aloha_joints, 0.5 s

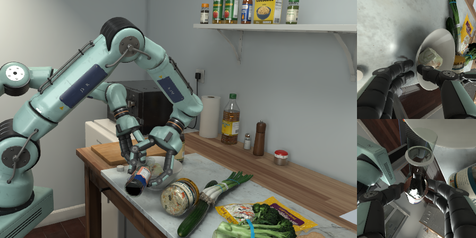R joints 54 21 11 101 -61 113 10, 240 -529 121, -62 37 -69, 5 -86 -50, 46, tips 0 -37 176, 15 31 178, -15 32 177. L joints -40 79 19 46 -19 71 88, 468 -448 83, -28 -50 -82, -41 -71 57, 6, tips 0 12 176, 15 -16 178, -15 -17 178. Torso joints 536. Camera -730 -817 554, 95 18 -24, 20 -98 5
[-0.702, 1.382, 0.334, 0.798, -0.330, 1.234, 1.535, 0.04, 0.000, 0.012, 0.176, 0.015, -0.016, 0.178, -0.015, -0.017, 0.178, 0.939, 0.372, 0.186, 1.760, -1.060, 1.975, 0.178, 0.30, 0.000, -0.037, 0.176, 0.015, 0.031, 0.178, -0.015, 0.032, 0.177, 0.536]

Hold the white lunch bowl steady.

[-0.702, 1.382, 0.335, 0.799, -0.329, 1.234, 1.534, 0.00, 0.000, 0.004, 0.173, 0.015, -0.009, 0.176, -0.015, -0.011, 0.175, 0.873, 0.451, 0.145, 1.699, -1.187, 2.151, 0.156, 0.21, 0.000, -0.022, 0.172, 0.015, 0.020, 0.175, -0.015, 0.021, 0.175, 0.536]
